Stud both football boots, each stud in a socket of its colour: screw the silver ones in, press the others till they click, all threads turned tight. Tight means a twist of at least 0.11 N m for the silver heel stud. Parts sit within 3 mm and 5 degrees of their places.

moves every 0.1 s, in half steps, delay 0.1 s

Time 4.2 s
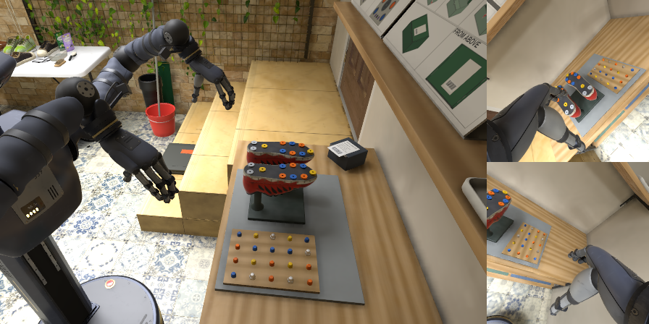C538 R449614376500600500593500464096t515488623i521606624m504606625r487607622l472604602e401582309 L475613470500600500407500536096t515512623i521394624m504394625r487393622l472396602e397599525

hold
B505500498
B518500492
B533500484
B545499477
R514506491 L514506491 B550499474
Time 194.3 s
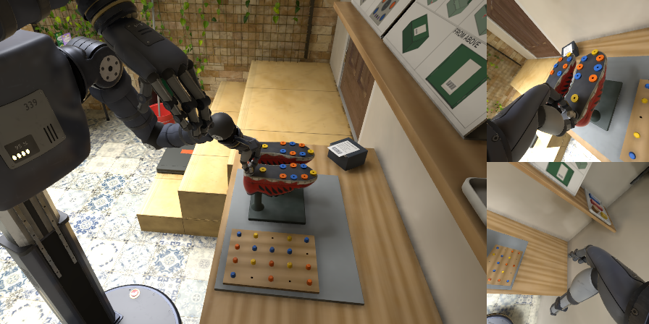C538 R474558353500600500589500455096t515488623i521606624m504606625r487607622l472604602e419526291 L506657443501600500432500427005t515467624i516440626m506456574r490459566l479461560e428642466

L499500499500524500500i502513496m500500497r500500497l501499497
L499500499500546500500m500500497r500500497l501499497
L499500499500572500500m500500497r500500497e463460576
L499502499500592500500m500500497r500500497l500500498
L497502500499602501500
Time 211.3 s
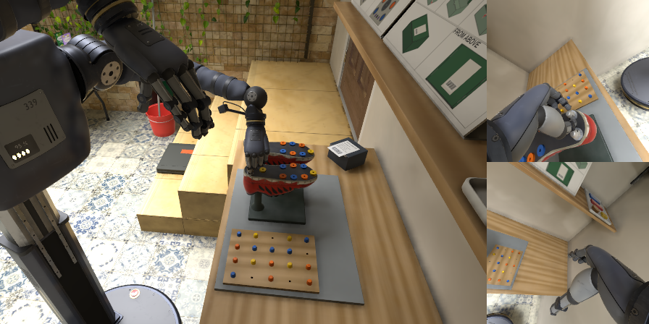C538 R474558353500600500589500455096t515488623i521606624m504606625r487607622l472604602e419526291 L506657442500600500491500600011t515471624i516434625m507456569r490460563l478460556e439598504

L499500499500402500500r500500502l500500502e418576484
L500500500500400500500m499500502e424596463
L500500500500398500500m499500502l500500502
L501500499500396500500m500500502l501500502e464586443
L501502499500396500500m500500502
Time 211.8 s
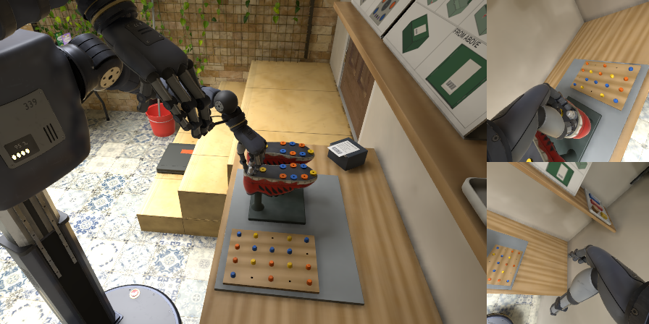C538 R474558353500600500589500455096t515488623i521606624m504606625r487607622l472604602e419526291 L506657443500600500415500552012t515472624i516434625m506457571r490460566l478461558e420614500

L500502497501394501500m500500502
L500502497501394501500
L501500496501396501500t500499500i499502500
L501500496501408501500t500496500i500505500
L499502496501424501500i500505500
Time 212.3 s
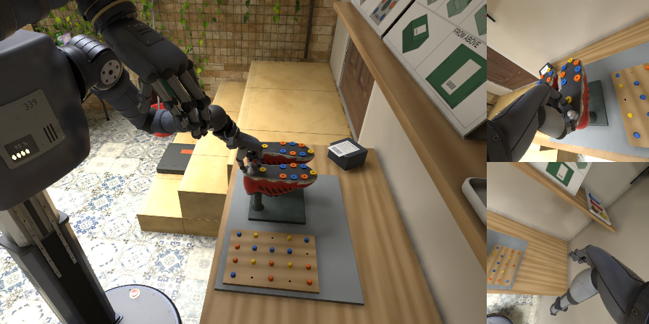C538 R474558353500600500589500455096t515488623i521606624m504606625r487607622l472604602e419526291 L506657443501600499410500457011t515472624i515435626m506457574r490460566l479461560e421637477

L499502496500452503500t500496500i500506500
L499500496500482503500t500497500i500506500
Lt500497500i500501499
L499502499501500501500t501498499i501505498
Lt501494498i502510497m500500498r500499498l500500498
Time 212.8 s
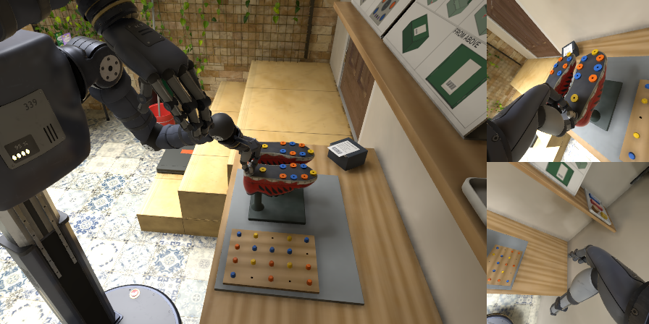C538 R474558353500600500589500455096t515488623i521606624m504606625r487607622l472604602e419526291 L506657443501600499432500427005t515468624i515439626m506457574r490460566l479461560e427642465

Lt501490497i502514496m500500497r500500497
L499500499500504500500i502513496m500500497l501500497
L499500499500510500500m500500497r500500497
L499500499500528500500m500500497r500500497l501500498
L499500499500548500500m500500497l500500498
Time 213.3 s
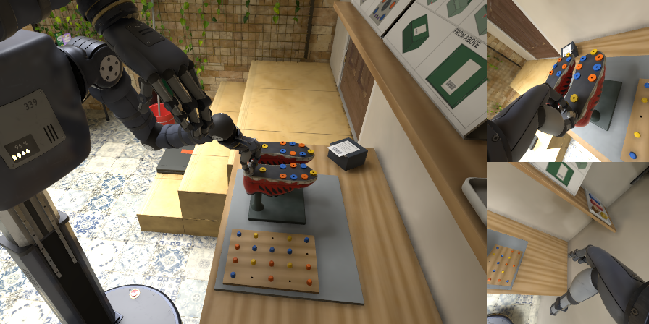C538 R474558353500600500589500455096t515488623i521606624m504606625r487607622l472604602e419526291 L506657443501600500430500429003t515467624i516441626m506456571r491460563l479460557e426642466

L499500499500572500500m500500497r499500497l500500498e466462578
L499500499499594501500
L499500499499604501500m500500497r500499497l500500498
L499502499500606500500
L496502499500606500500m500500497r500499498l500499498
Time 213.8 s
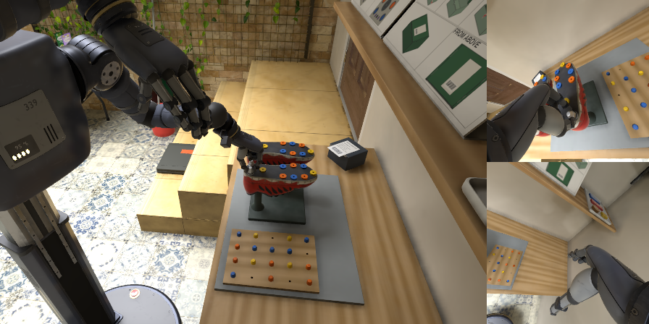C538 R474558353500600500589500455096t515488623i521606624m504606625r487607622l472604602e419526291 L506657443500600500400500492004t515467624i516441626m506456566r490460559l479460554e419630487

L496500499499604499500
L497500500497602500500e535410556
L497500500499598501500m500499499r499499499l500499499
L499502499499598501500e561450515
L499502499500602500500
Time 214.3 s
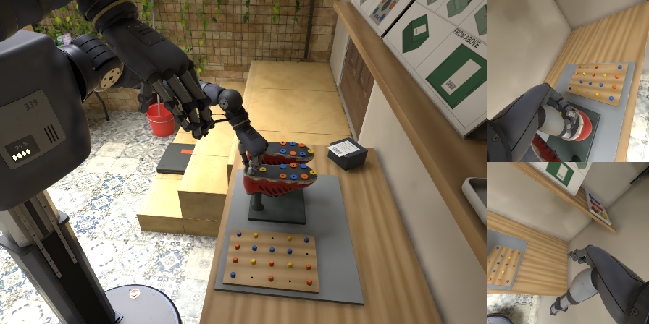C538 R474558353500600500589500455096t515488623i521606624m504606625r487607622l472604602e419526291 L506657442500600500437500578004t515466624i516440626m506456563r490459557l478459552e426606504

L497500500500604500500r500498499
L499500501499602501500
L499500501499600501500e579506462
L499500501500600500500
L497500500500594500500t501494499i501507498
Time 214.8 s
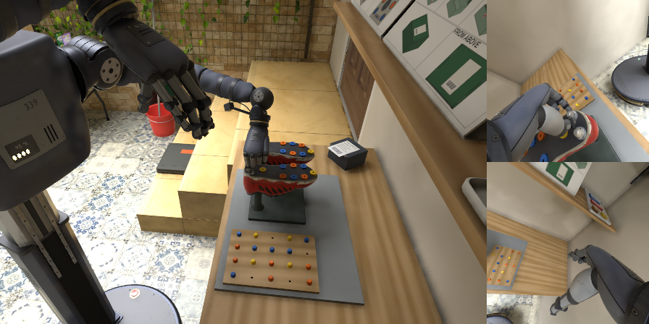C538 R474559352500600500589500455096t515488623i521606624m504606625r487607622l472604602e419526291 L506657442500600500527500596004t515467624i516441626m507455563r490457555l478458551e447601499

L499500501500580500500t500499500i500501500
L500500500500558500500t500501500i500499500
Lt500502500i500497500
L499500501500492500500t500503500i500497500
L499500501500460500500t500504500i500496500
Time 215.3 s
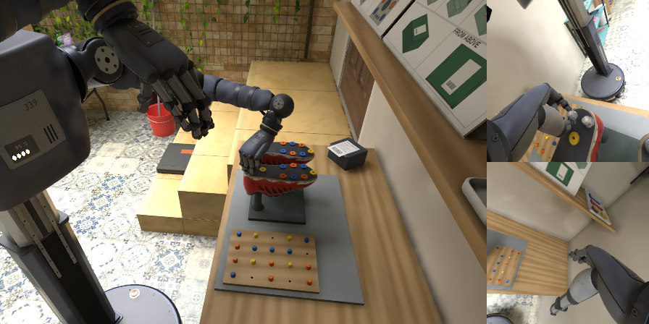C538 R474558353500600500589500455096t515488623i521606624m504606625r487607622l472604602e419526291 L506657442500600500578500563007t515469624i516439626m507455563r490457555l478458551e458605489

L499500501500434500500t500502500i499496500m500500502r500501502l500501501
L499500499500416500500m500502504r500502504l500501504
L499498499500408500500m500501507r500502507l500501503
L500498500500406500500m500500504r500500505l501501505e431472548
L500498500500406500500m500500503r500500502l501501504
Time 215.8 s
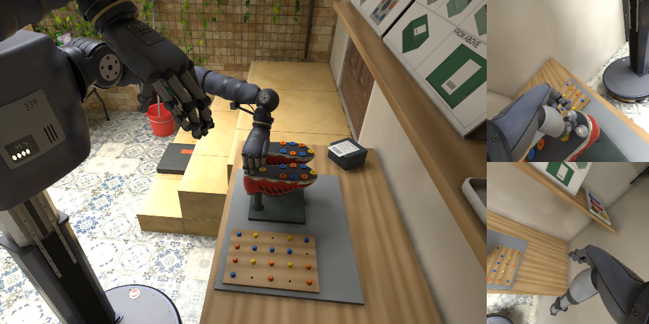C538 R474558353500600500589500455096t515488623i521606624m504606625r487607622l472604602e419526291 L506658442500600500526500596012t515472624i515434626m507457567r490459560l478460554e447600499

L499500499500404500500m500500502r500500502l501501504
L499500499499404499500r500500502l500500502e421526513
L499500499499402499500m500500502r500500502e415578484
L500500500500400500500m500500502r500500502l500500501e423596465
L500500500500398500500m500500502e443590453
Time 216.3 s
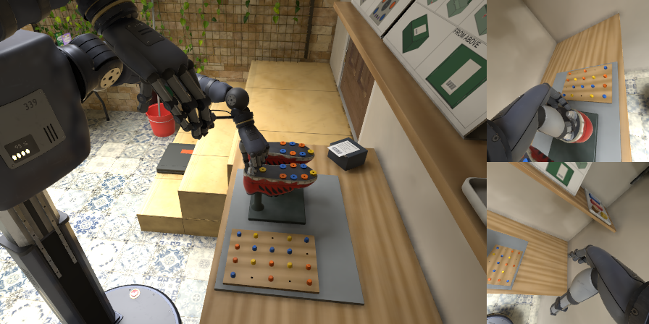C538 R474558353500600500589500455096t515488623i521606624m504606625r487607622l472604602e419526291 L506658442500600500441500580012t515472624i515433626m507457571r490459564l478461559e426605504

L501500499501398501500m499500502r500501501
L500502497501396501500m499500502r500501501
L500500497503396500500e503590414
L500500497501396501500
L501502496501396501500t500498500i500504499
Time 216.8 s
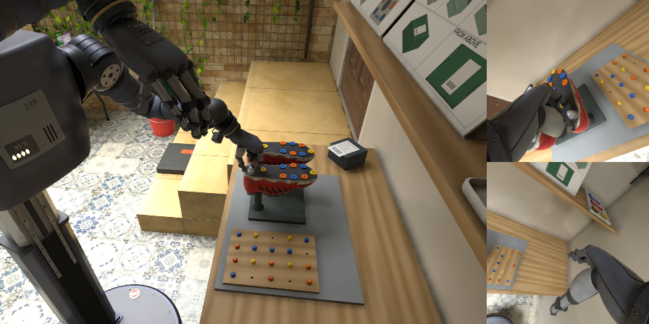C538 R474558353500600500589500455096t515488623i521606624m504606625r487607622l472604602e419526291 L506657443500600500400500497012t515472624i515433626m506457574r490460566l478461560e417629488

L501502496501408501500t501495500i501508499
L500500494501424501500t500495500
L499500496501452501500t500496500
Lt500499500i500501500
L499502499500498503500t501495498i501506498m500500499r500500499l501500499
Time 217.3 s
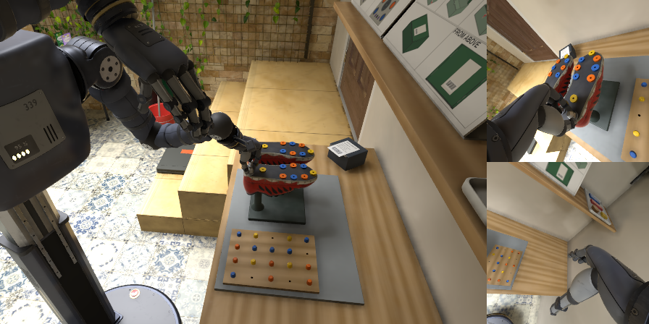C538 R474558352500600500589500455096t515488623i521606624m504606625r487607622l472604602e419526291 L506657442501600500430501429005t515468625i516439625m506457574r490460566l478461560e426642466

L499502499500500503500t501491497i501510497m500500497r500500497l501500497
Lt501490497i501511496
Li502511496m500500497r500500497l501500497
Lm500500497r500500497
L499500499500502500500m500500497r500500497l500500498
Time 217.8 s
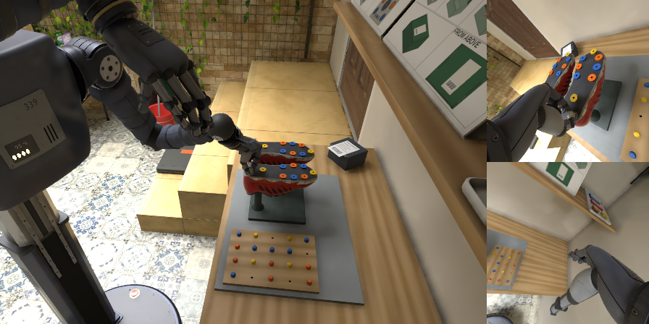C538 R474558353500600500589500455096t515488623i521606624m504606625r487607622l472604602e419526291 L506657442500600500431500428003t515467624i516440625m506456571r490460563l479461557e427642465

L499500499500506500500m500500497r500500497l500500498
L499500499500516500500
L499500499500534500500i501511497m500500497r500499497l500499498e482484541
L499500499500556500500
L499500499500576500500t502491497m500500497l500499498
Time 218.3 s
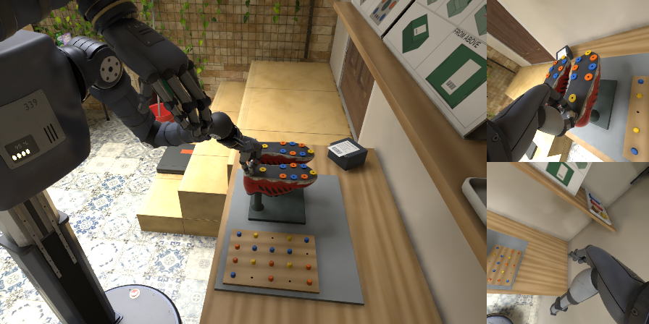C538 R474558353500600500589500455096t515488623i521606624m504606625r487607622l472604602e419526291 L506657442500600500422500438003t515466624i516440625m506456567r490460559l479460553e425640469

L500502500500588500500
L499502499500594500500m500499498r500499499l500499499
L499500499499596501500
L499502499497596500500
L499502499497594500500r499499499
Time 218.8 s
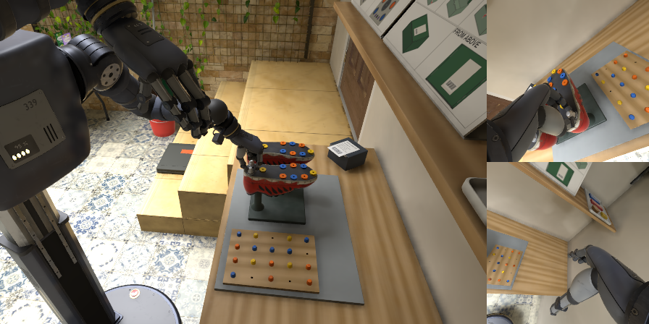C538 R474558353500600500589500455096t515488623i521606624m504606625r487607622l472604602e419526291 L506657442500600501401499515004t516466624i516440625m506455563r490459557l478459551e418625492

L497500500500594500500
L497500500500594500500e546428536
L499502499499594501500
L499502499499592501500t500494499i501507498
L497500500499578499500t500498500i500501500
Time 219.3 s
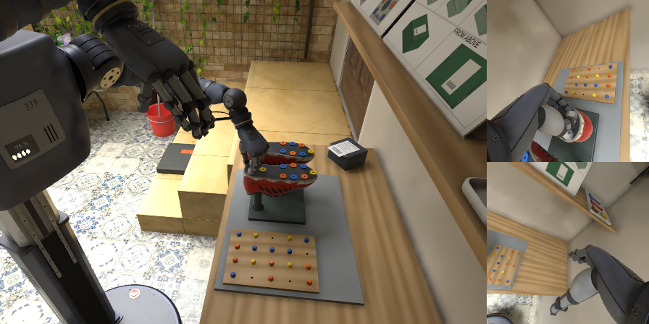C538 R474558353500600500589500455096t515488623i521606624m504606625r487607622l472604602e419526291 L506658442500600501449499586004t515467624i516440625m506455563r490458556l478459551e429604504

L497500500499556499500t500501500i500498500
Lt501502500i500497500
L500500500500496500500t500503500i499496500
L500500500500466500500
L500500500500442500500i500497500m500500502r500501502l500501502
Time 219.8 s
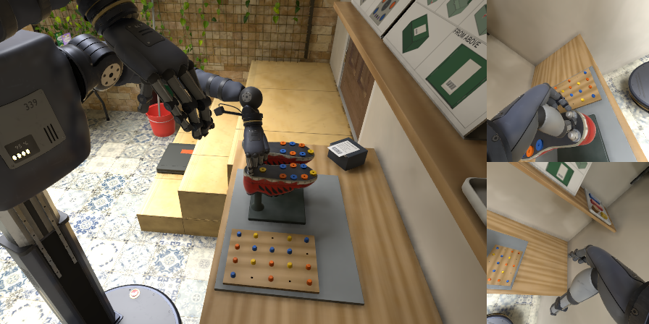C538 R474558353500600500589500455096t515488623i521606624m504606625r487607622l472604602e419526291 L506658442501600500486500599008t515469624i515437626m506455563r490458556l478459551e437601503

L499498501500422500500t500501500m500501505r501503503l500501504e444518507
L499498499500412500500t500501500m500501504r500501506l500501503
L499498499500408500500t500501500m500501506r500500504l501501505e447542488
L501498499500406500500t500501500m500500505r500500503
L501500499500406500500m500500505r500500502l501501504e468582452
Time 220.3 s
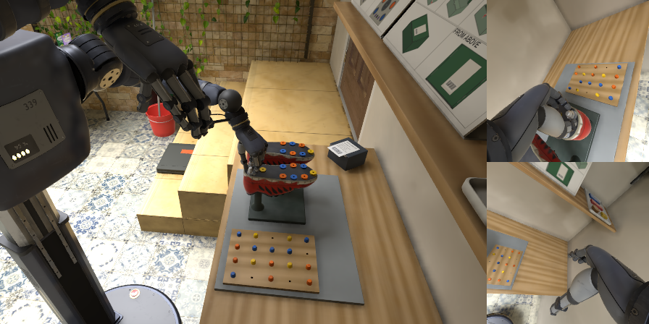C538 R474558353500600500589500455096t515488623i521606624m504606625r487607622l472604602e419526291 L506658443500600500424500566011t515471624i515434626m506457568r490460562l478460556e423607504

L501500499500406500500m500500502r500500502l500500502
L501500499501406499500m500500502r500500502
L501500499501406499500r500500502
L501500499500406500500
L501500499501410501500t500496500i500506500r500500501
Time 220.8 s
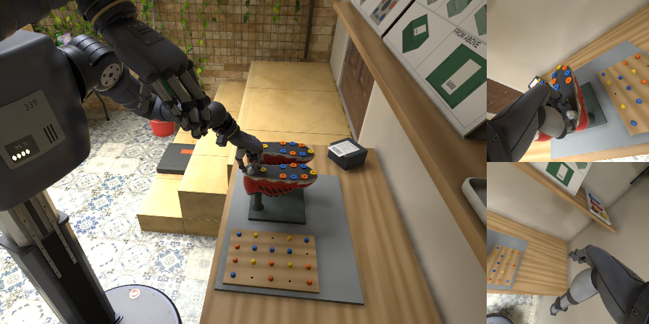C538 R474558353500600500589500455096t515488623i521606624m504606625r487607622l472604602e419526291 L506658443501600499401501483012t515472624i515434626m506457573r490460565l478461559e419629487

L499500499501424501500
L499500499500444503500t500496500i500506500
L499500499500472503500t500496500i501506500
L499500499501492501500i500501499
Lt500500499i501505499
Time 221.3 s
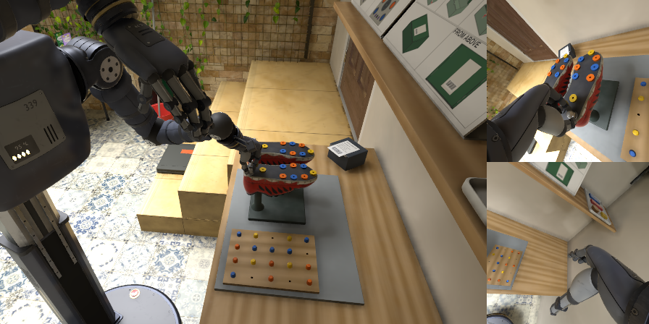C538 R474558352500600500589500455096t515488623i521606624m504606625r487607622l472604602e419526291 L506657442501600499428500430005t515467624i515439626m506457574r490460566l478461559e427640470

Lt500496498i501509497r500500499
Lt501490497i502515496m500500497r500500497l501500498
L499502499500502500500t502480494i504523491
L499502499500504500500t503473489i506529486m500500497r500500497l501500497
L499500499500506500500m500500497r500500497
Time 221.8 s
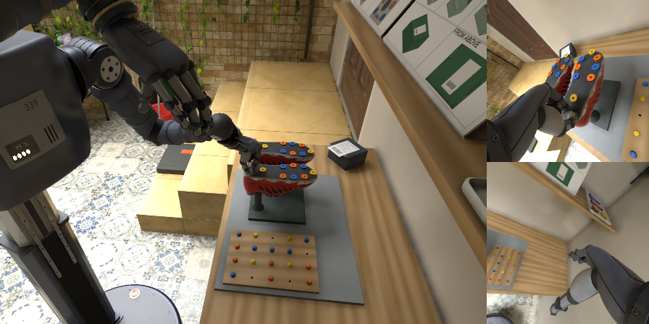C538 R474558353500600500589500455096t515488623i521606624m504606625r487607622l472604602e419526291 L506658443501600500429500430003t515466624i517441626m506457571r490460563l479461558e427640469

L499500499499514501500t505474489i502529486m500500497r500500497l500500498
L499500499500536503500m500500497r500500497l500500498e482478541
L497500500501556501500m500500497l500499498
L497500500500562500500m500500497r500499497l500499498
L497500500499562499500
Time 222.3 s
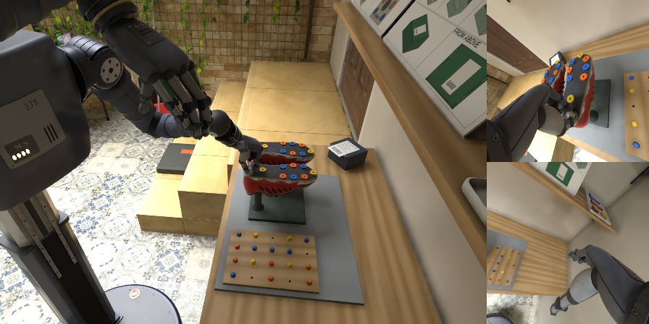C538 R474558353500600500589500455096t515488623i521606624m504606625r487607622l472604602e419526291 L506658442500600500413500451002t514466624i517441626m506456567r490460559l479460554e424636477

L499500499499562499500t505474489m500499497l500499498
L499500499500560500500
L497500500500548500500r499499499l500499498
L499500499500536500500
L499500499500532500500
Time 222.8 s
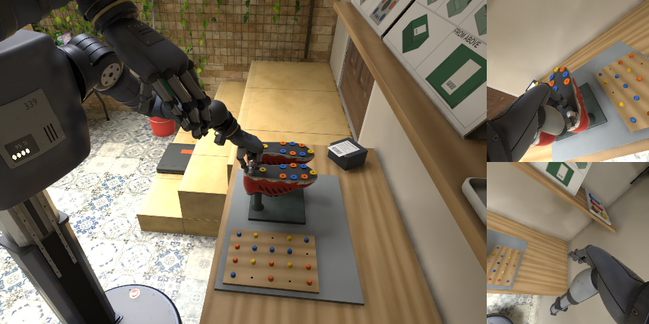C538 R474558353500600500589500455096t515488623i521606624m504606625r487607622l472604602e419526291 L506658443500600500400500502003t517465624i516441626m506455563r490459557l478459552e419624492

L499500499499532501500t501474489r500498499
L499500499499532501500e505464530
L499500499500532500500
L499500499500532500500
L499500499500532500500
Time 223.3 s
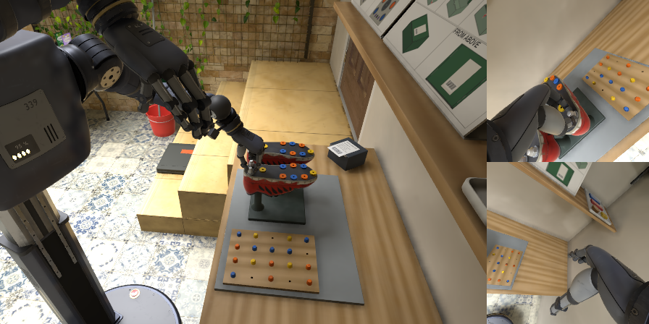C538 R474558353500600500589500455096t515488623i521606624m504606625r487607622l472604602e419526291 L507658443500600500405500532003t520466624i516441626m506455563r490457556l478458551e419616499

L497500497500532500500t497474489
L497500497500532500500
L497500497499532501500
L497500497499532501500t495474489
L497500497500534500500
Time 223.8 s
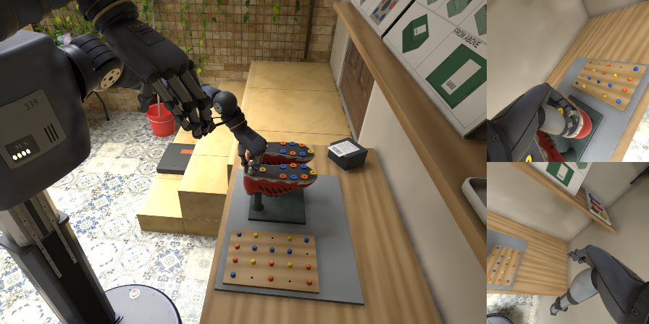C538 R474558353500600500589500455096t515488623i521606624m504606625r487607622l472604602e419526291 L507658443500600500419500558002t521465624i516441626m506455563r490457556l478458551e422607504

L497500497500530500500t493475489i506530485
hold
L497500497500506500500
Lt492475489
hold
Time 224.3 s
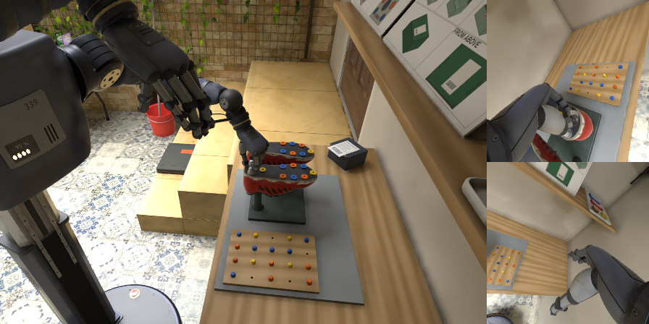C538 R474558353500600500589500455096t515488623i521606624m504606625r487607622l472604602e419526291 L507658443501600500431501572002t522465624i516441626m506455563r490457556l478458551e425603505

Lt494483494i504521492
L496500496500496503500t498496499i501505499
L494500494500492503500t500501500i500499500
L494500494500490500500t500502500i499498500
L496500499500480500500t500503499i499498499
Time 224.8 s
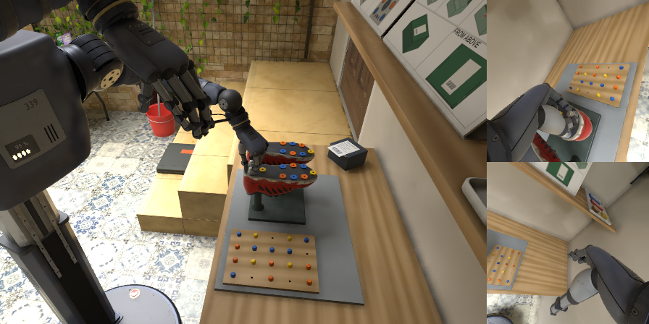C538 R474558353500600500589500455096t515488623i521606624m504606625r487607622l472604602e419526291 L506657442500600500428500570005t521467624i516438627m506455563r490457556l478458551e425603505

L499500501500458500500t499505500i499495499m500500501r500501501l500500501
L500500500500440500500t497504500i500495499m500500502r500502504l500501504
L500500500500434500500t496502501i500497500m500501507r500501503l501503504
L500498500500442500500t495501501m500501505r500501506l500501504
L501498499500466500500i500501500m500502505l500500502
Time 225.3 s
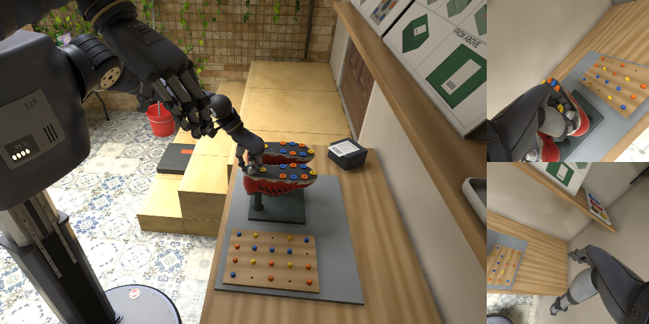C538 R474558353500600500589500455096t515488623i521606624m504606625r487607622l472604602e419526291 L506658442500600499405500531012t518472624i515433626m507456568r490458559l478460554e420613500

Lt498500500m500501504l500500502
Lr500500502
Lt499494500i500506500m500499503r500501503l501501503
hold
Lt500494500i501506500l501500502
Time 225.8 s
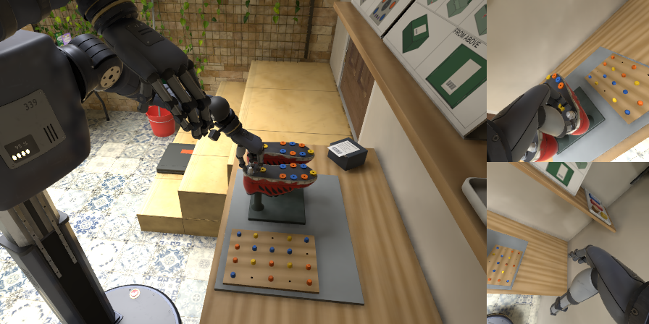C538 R474558353500600500589500455096t515488623i521606624m504606625r487607622l472604602e419526291 L506657442500600499402500521008t515469625i515436626m507457573r490460565l478461558e419617498

Lt500494500i501506500
Lt500497499i500503499
Lt501493497i501507497m500500499r500500499l500500499
Lt502488496i502511496m500500497r500500497l500500497
Lt501487496i502512496
